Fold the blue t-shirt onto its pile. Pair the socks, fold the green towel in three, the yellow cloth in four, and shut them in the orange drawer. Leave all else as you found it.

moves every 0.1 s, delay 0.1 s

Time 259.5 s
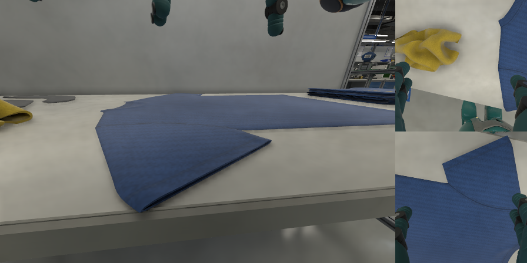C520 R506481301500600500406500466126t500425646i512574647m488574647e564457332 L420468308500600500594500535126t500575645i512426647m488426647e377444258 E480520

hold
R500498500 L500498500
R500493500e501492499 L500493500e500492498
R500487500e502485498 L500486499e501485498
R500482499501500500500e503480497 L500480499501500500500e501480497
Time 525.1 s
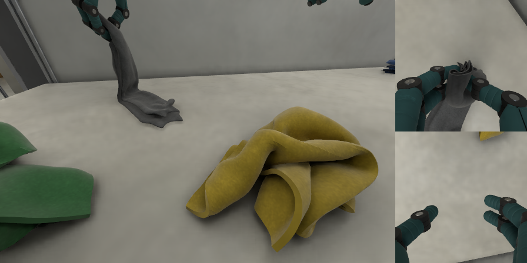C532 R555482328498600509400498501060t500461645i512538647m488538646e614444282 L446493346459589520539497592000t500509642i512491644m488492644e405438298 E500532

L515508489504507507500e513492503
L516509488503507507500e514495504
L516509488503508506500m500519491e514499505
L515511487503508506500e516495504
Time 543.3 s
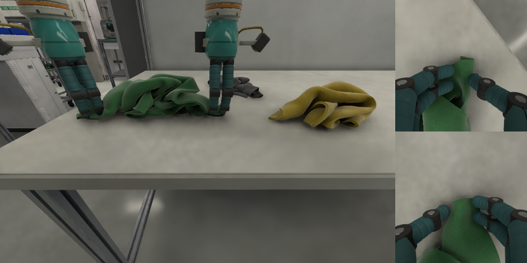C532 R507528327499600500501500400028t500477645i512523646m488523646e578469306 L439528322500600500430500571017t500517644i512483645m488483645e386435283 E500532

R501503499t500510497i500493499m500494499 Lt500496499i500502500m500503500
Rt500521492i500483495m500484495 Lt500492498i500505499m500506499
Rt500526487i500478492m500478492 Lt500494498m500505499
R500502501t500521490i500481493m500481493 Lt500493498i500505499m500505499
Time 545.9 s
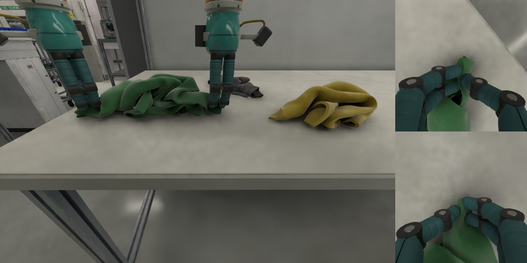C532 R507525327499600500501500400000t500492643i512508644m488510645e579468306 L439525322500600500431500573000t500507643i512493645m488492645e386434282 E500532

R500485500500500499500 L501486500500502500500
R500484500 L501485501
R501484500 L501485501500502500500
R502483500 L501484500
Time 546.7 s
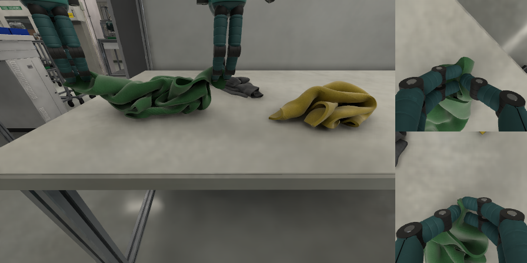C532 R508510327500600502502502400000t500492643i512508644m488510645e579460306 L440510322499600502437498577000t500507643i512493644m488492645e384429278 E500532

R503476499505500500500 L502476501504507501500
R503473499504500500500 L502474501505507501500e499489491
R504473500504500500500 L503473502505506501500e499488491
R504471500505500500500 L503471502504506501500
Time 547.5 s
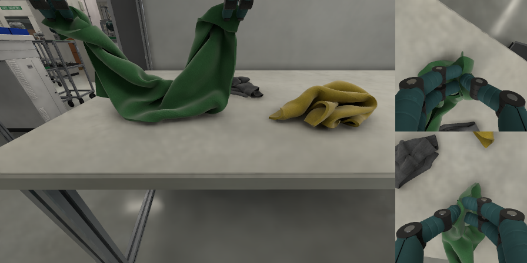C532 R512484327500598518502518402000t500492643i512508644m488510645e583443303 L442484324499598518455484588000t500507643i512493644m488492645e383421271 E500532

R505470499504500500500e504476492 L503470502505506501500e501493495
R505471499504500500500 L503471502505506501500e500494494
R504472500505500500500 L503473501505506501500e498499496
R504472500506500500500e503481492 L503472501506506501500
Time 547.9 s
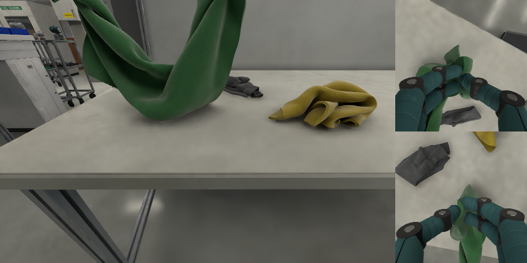C532 R514473326500597524502524403000t500492643i512508644m488510645e584436300 L443473325499597524462477590000t500507643i512493644m488492645e383418269 E500532

R505473500507500500500e503476489 L503473501506506502500
R505473499507500500500e504479489 L503473501507505503500e502497499
R505473499507500500500e503485492 L503474501507505503500e501500501
R504473500507500500500i500481491e502486492 L503473501507505503500
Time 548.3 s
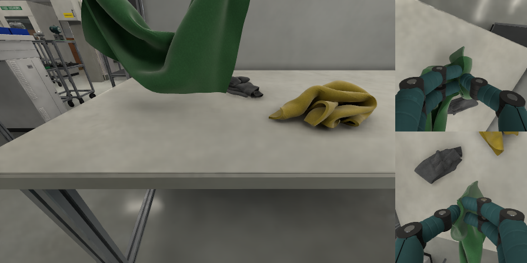C532 R516461326500594534502534406000t500492643i512508644m488510645e586427296 L444461325498594534471467590000t500507643i512493644m488492644e383417267 E500532

R504473500507500500500t500525484e503482489 L503474501507505503500
R505473500507500500500e504480487 L503474501507505503500e502499501
R505473500507500500500e504483488 L503473501507505502500
R505474500507500500500e503487490 L503474501507505502500
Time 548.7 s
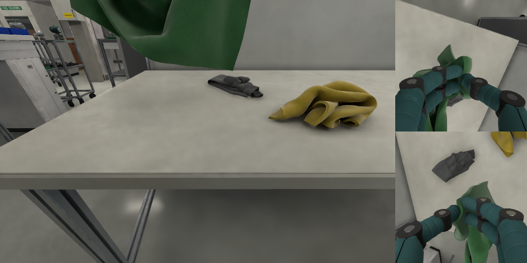C532 R518449327499590544502544410000t500492643i512507644m488509645e588420291 L445449326497590544480457588000t500507643i512493644m488493644e383416267 E500532

R505473500508500500500 L503473501507505503500
R505474500507500500500 L503474501507505503500
R505474501507500500500 L503474501507505503500
R505473501508500500500 L503474501507505503500e503499503
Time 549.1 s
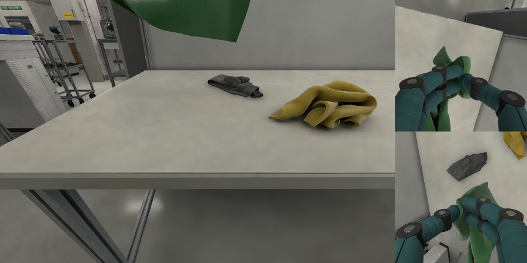C532 R520437327499585553502553415000t500492643i512507644m488509645e589415288 L446437327498585553488447584000t500507643i512493644m488493644e385413266 E500532

R505474500507500500500 L503474501508505502500
R505474500507500500500 L503474501507505502500
R505476500507501500500 L503475500507505502500
R503485500 L502486500504503502500
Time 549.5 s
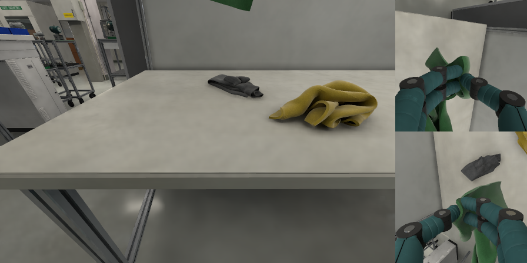C532 R522425327499578563501563422000t500491643i512507644m488509645e589411284 L448425327499578562497438578000t500507643i512493644m488493644e386412267 E500532

R501495501 L501496500
R500500501501500500500 L500500501
hold
hold
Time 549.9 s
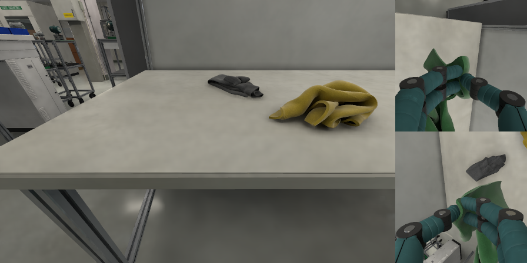C532 R523423328500576565501565424000t500491643i512507644m488509645e589410283 L448423327499577564499436577000t500507643i512493644m488493644e387411266 E500532

hold
hold
L500500500
hold
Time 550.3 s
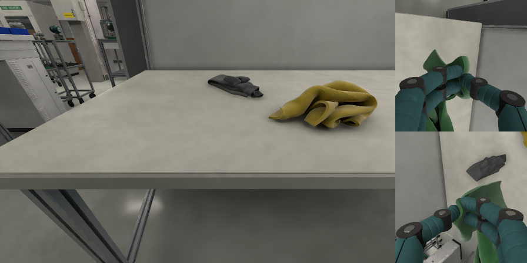C532 R523423328499576565501565424000t500491643i512507644m488509645e590410283 L448423327499577564499436577000t500507643i512493644m488493644e387411267 E500532

hold
hold
hold
E500499
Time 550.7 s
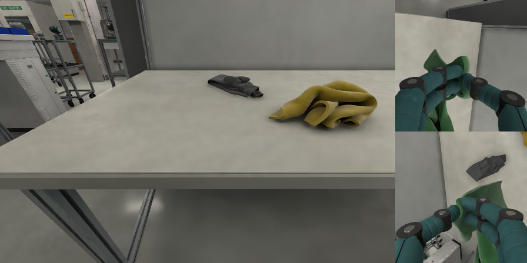C532 R523423328500576565501565424000t500491643i512507644m488509645e590410283 L448423327499577564499436577000t500507643i512493644m488493644e387411267 E500532

E503485
E507458
E512425
E515403
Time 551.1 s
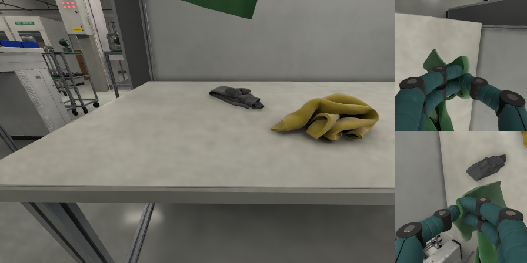C526 R525425327501576565500565424000t500491643i512507644m488509645e590412281 L450425327500577564500436577000t500507643i512493644m488493644e387413268 E501526

E516398
E513416
E508448
hold
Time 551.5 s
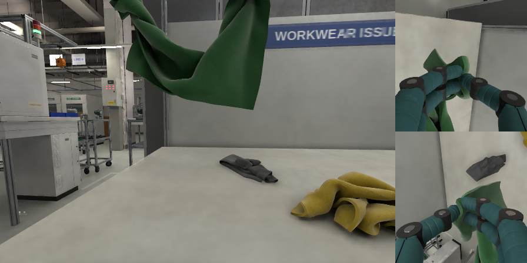C502 R531434324505576564495565424000t500491643i512507644m488509645e594421275 L456434330504577564505436577000t500507643i512493644m488493644e390422275 E505502

hold
hold
hold
hold
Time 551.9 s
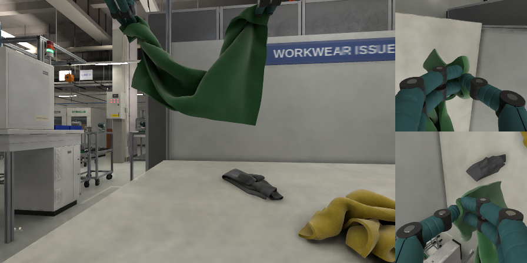C500 R531434324505576564494565424000t500491643i512507644m488509645e594422275 L457434330504577564506436577000t500507643i512493644m488493644e390423275 E505500

hold
hold
hold
R505504501 L498504501
R510508502 L497508502
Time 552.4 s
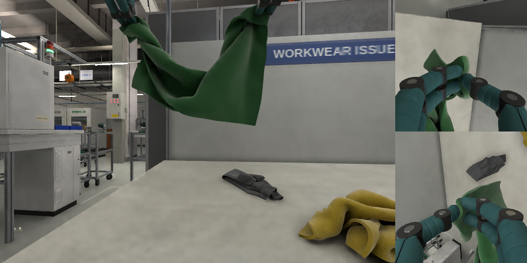C500 R532435324505576564494565424000t500491643i512507644m488509645e595422274 L456435330505577564506436577000t500507643i512493644m488493644e390423275 E505500

R512509502 L496510503
R512509502499499500500 L496509503
R511509502 L496509503
R512510502 L496509503
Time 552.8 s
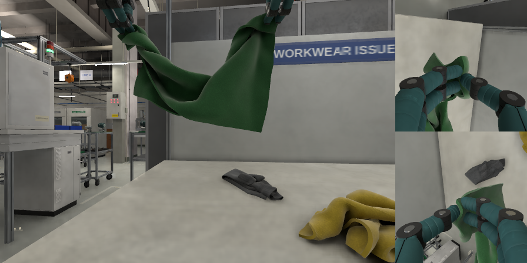C500 R537439325505577564495564423000t500491643i512507644m488509645e599425274 L455439332504577564505436577000t500507643i512493644m488493644e388425275 E505500

R512510502 L496510503
R512509502e511504493 L496510503
R511509502 L496509503
R511509501 L496509502
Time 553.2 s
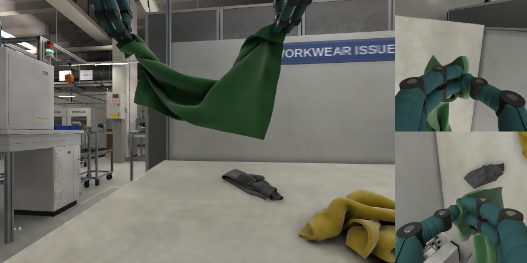C500 R542444326505577564495564423000t500491643i512507644m488509645e605428271 L453444333504577564505436577000t500507643i512493644m488493644e385427274 E505500

R512510502 L496510503
R512509502 L496509503501501500500
R512509502 L496509503
R512509502 L496509503
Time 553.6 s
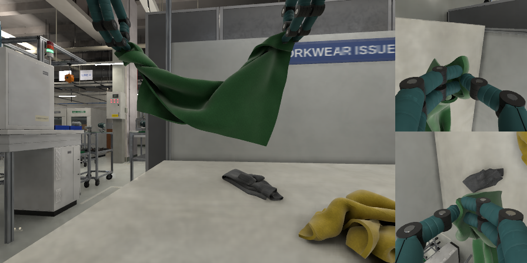C500 R547447327505577564495564423000t500491643i512507644m488509645e608431269 L451447334505576564506436576000t500507643i512493644m488493644e384429274 E505500

R512509502 L496509503
R511509502 L496509502
R507506501 L497506501
hold
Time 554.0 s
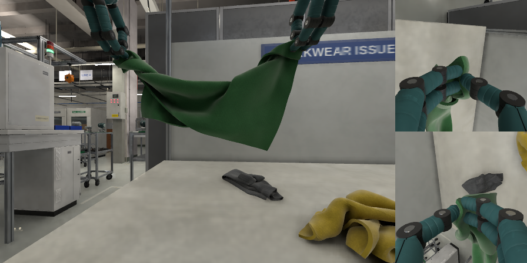C500 R552451328505577564495564423000t500491643i512507644m488509645e613434266 L450451335505576564506436576000t500507643i512493644m488493644e382431273 E505500

hold
hold
hold
hold
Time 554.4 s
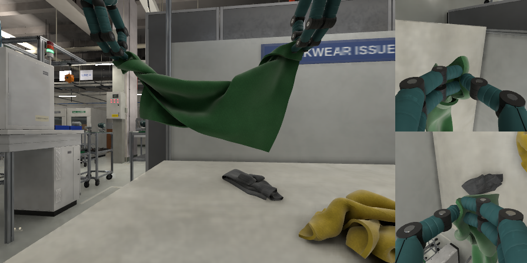C500 R552451328505577564495564423000t500491643i512507644m488509645e613434266 L450452335505576564506436576000t500507643i512493644m488493644e381432273 E505500

hold
hold
hold
hold
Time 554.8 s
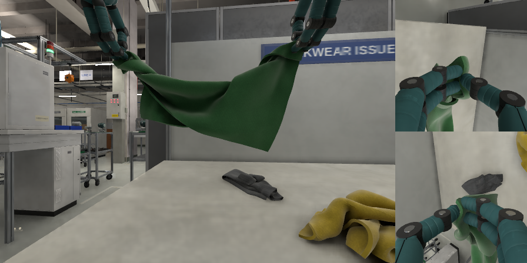C500 R552451328505577564495564423000t500491643i512507644m488509645e613434266 L450451335505576564506436576000t500507643i512493644m488493644e382432273 E505500

hold
hold
hold
hold
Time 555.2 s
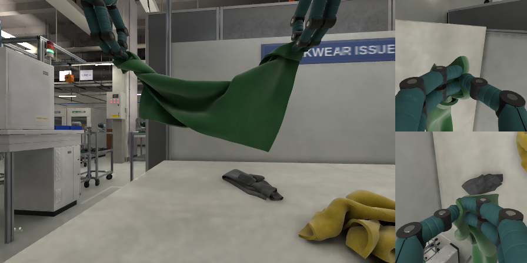C500 R552451328505577564495564423000t500491643i512507644m488509645e613434266 L450451335505576564506436576000t500507643i512493644m488493644e382432273 E505500

hold
hold
hold
hold
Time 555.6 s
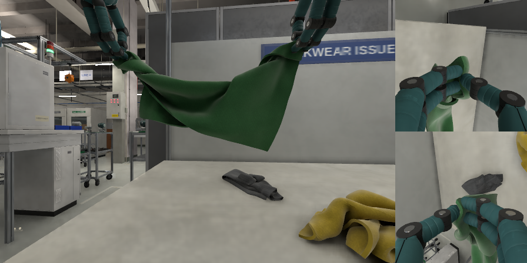C500 R552451328505577564495564423000t500491643i512507644m488509645e613434266 L450451335505576564506436576000t500507643i512493644m488493644e382432273 E505500

hold
hold
hold
hold
